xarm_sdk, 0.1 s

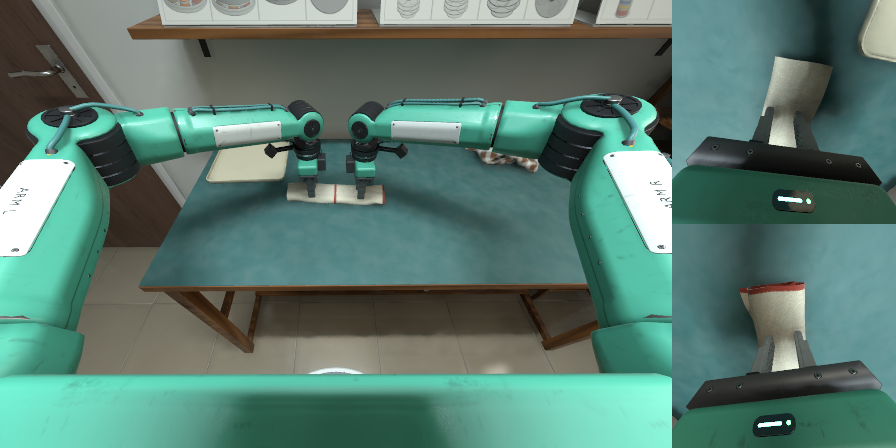R 655 -72 810, 1 0 -100, -100 -2 -1, 30. L 663 70 809, 1 -1 -100, 100 3 1, 30. Base. Head 0 50. Camera 132 0 1286, 64 0 -77, 0 -100 0
right.set_servo_cartesian([654.7, -72.4, 810.0, -179.6, 0.0, -88.6])
right.set_gripper_position(230)
left.set_servo_cartesian([663.2, 70.5, 809.5, 179.5, 0.5, 91.7])
left.set_gripper_position(234)
base.move(0.0, 0.0, 0.0)
head.move(-0.1, 50.1)

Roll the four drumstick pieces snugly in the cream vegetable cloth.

right.set_servo_cartesian([655.7, -72.4, 816.0, -179.5, 0.0, -88.6])
left.set_servo_cartesian([664.2, 70.4, 815.4, 179.5, 0.4, 91.8])
left.set_gripper_position(233)
base.move(-0.1, 0.0, 0.0)
head.move(-0.1, 49.9)
